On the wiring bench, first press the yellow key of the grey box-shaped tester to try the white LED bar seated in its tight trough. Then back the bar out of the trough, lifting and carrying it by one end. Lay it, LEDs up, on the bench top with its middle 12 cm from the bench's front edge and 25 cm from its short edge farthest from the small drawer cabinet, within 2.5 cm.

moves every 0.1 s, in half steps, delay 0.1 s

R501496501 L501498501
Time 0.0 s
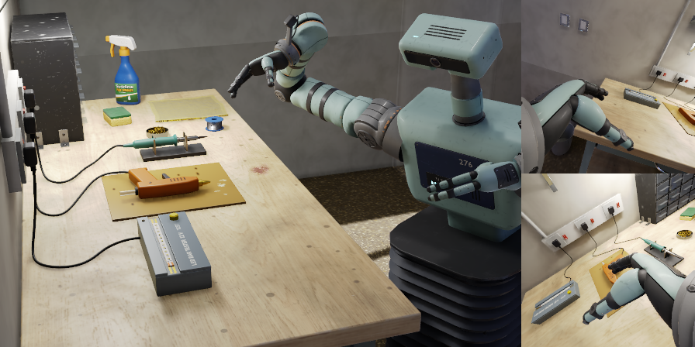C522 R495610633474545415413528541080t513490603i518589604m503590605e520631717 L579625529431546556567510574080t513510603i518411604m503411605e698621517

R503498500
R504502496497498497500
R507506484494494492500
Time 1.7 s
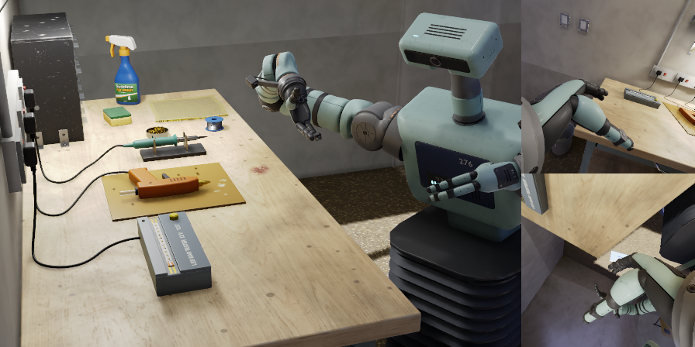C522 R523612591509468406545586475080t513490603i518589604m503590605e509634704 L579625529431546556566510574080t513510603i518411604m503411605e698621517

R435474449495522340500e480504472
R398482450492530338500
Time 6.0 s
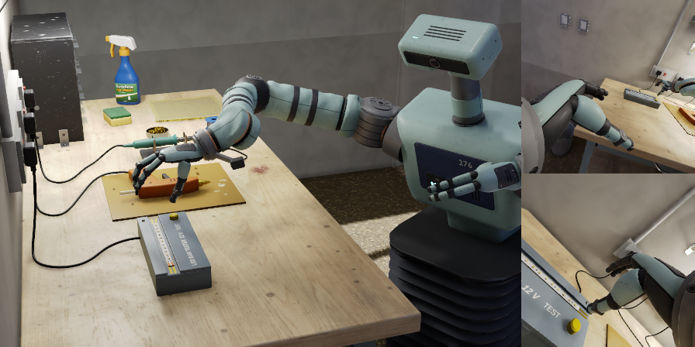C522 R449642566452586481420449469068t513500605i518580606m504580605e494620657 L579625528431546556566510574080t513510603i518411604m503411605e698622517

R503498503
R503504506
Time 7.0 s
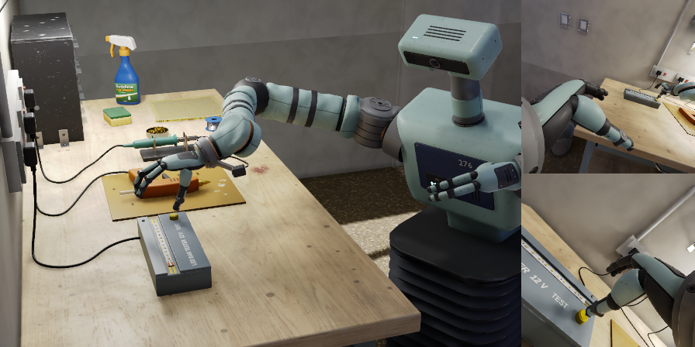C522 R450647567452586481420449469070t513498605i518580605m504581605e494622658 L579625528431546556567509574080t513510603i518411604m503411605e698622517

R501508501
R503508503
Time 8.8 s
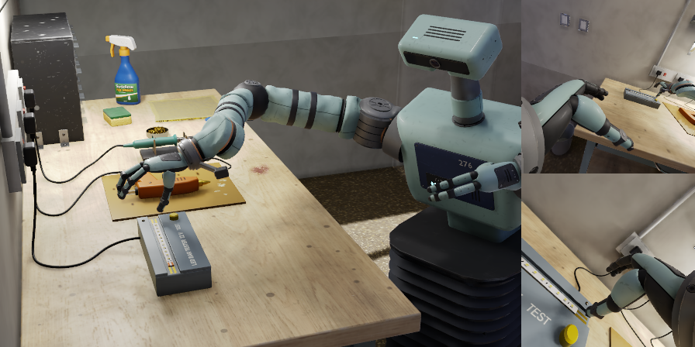C522 R440648566453586482420449469071t513497604i518580605m504581605e494623656 L579625528431546556566509574080t513510603i518411604m503411605e698622517

R496516502
hold
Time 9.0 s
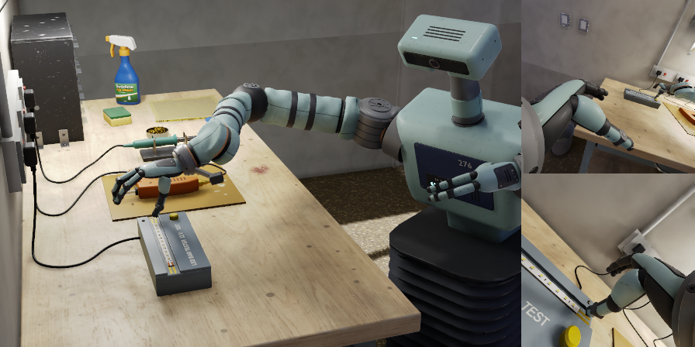C522 R439651566453586481420449469070t513498604i518580605m504581605e494625656 L579625528431546556566509574080t513510603i518411604m503411605e698622517

hold
hold
R501498501
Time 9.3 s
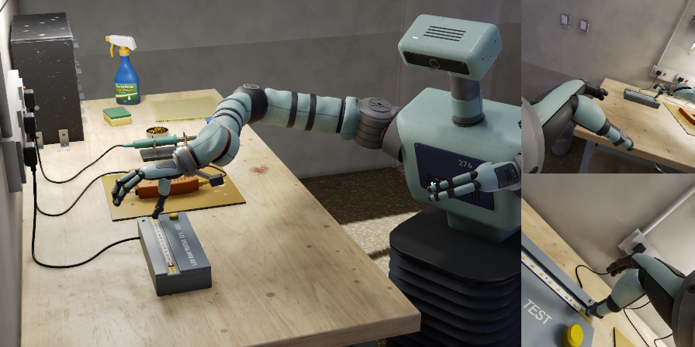C522 R439651566452586481420449469070t513498604i518580605m504581605e493625656 L579625528431546556566510574080t513510603i518411604m503411605e698622517

R501500501
R501502501
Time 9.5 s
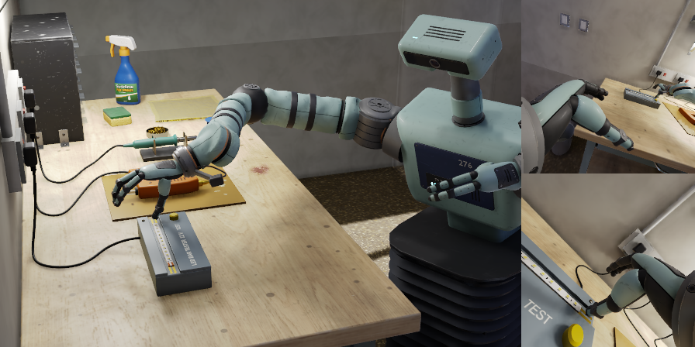C522 R439651566452586481420449469070t513498604i518580605m504581605e493625656 L579625528431546556566510574080t513510603i518411604m503411605e698622517

R501504501
R500504503
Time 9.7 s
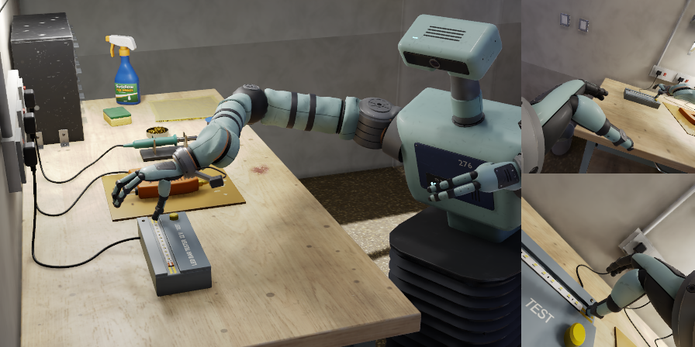C522 R439652566452586481420449469070t513498604i518580605m504581605e493626656 L579625528431546556566509574080t513510603i518411604m503411605e698622517

R500504503
R501504501
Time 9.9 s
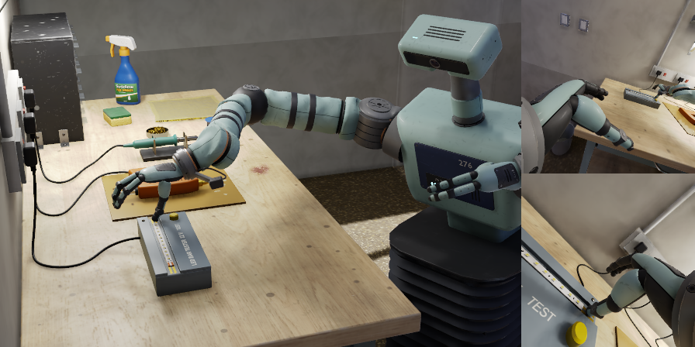C522 R439652566452586481420449469070t513498604i518580605m504581605e493626656 L580625528431546556566510574080t513510603i518411604m503411605e698622517

R501508501
R499498501
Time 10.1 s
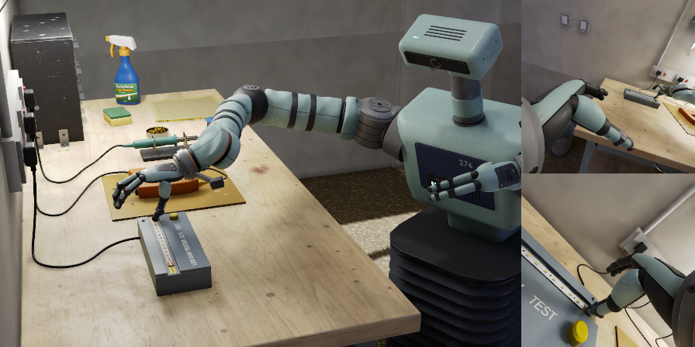C522 R439652566452586481420449469069t512499604i518580605m504581605e493626656 L580625529431546556567510574080t513510603i518411604m503411605e698622517

Rt500498500
Rt500498500
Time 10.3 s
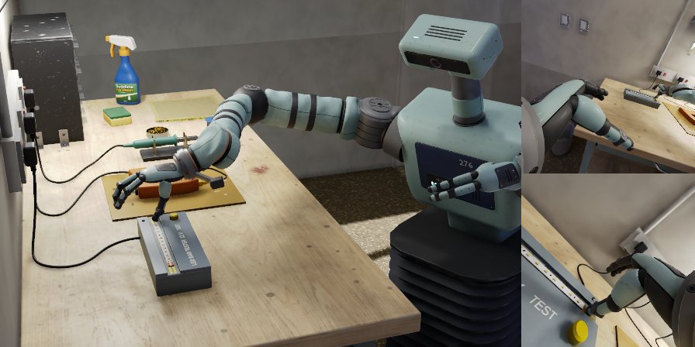C522 R439652566453586481420449469069t513499604i518580605m504581605e493626656 L580625528431546556567509574080t513510603i518411604m503411605e698622517

hold
R502498504
hold
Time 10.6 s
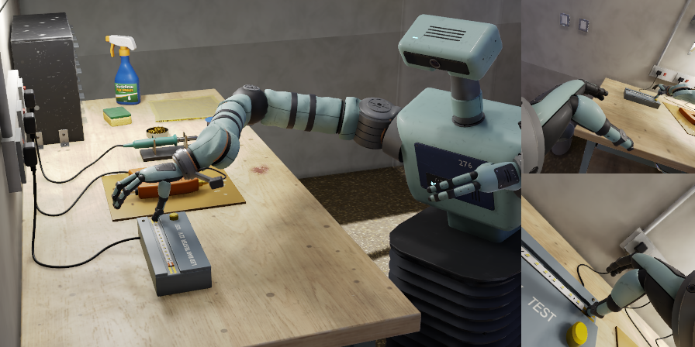C522 R439652566453586481420449469070t513498604i518580605m504581605e493626656 L579625528431546556566509574080t513510603i518411604m503411605e698622517

R501496501
R501494501t500498500
R503494494
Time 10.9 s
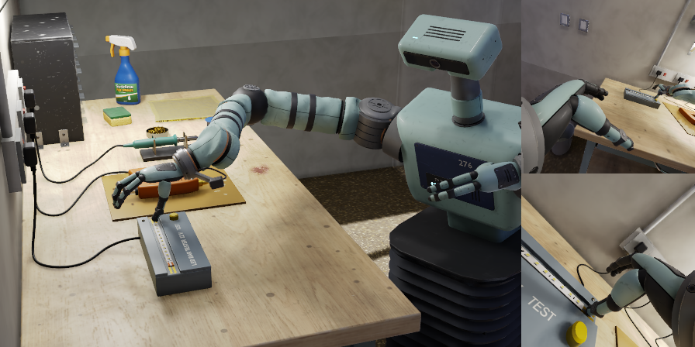C522 R439652566452586481420449469070t513498605i518580605m504581605e493626656 L579625528431546556567509574080t513510603i518411604m503411605e698622517

R507494487t500499500
R509496479t500501500
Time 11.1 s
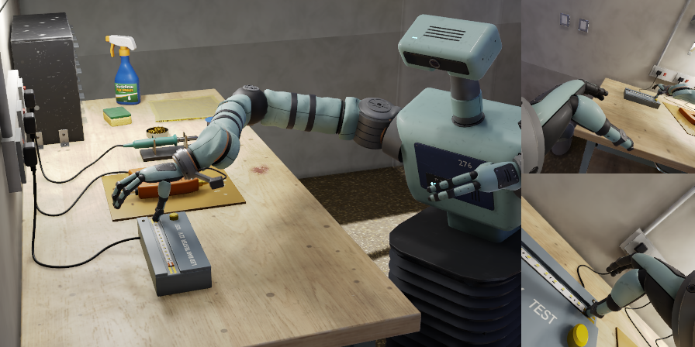C522 R439652565452586481420449469071t513497604i518580605m504581605e493626655 L579625528431546556566510574080t513510603i518411604m503411605e698622517

R512496473
R511496471
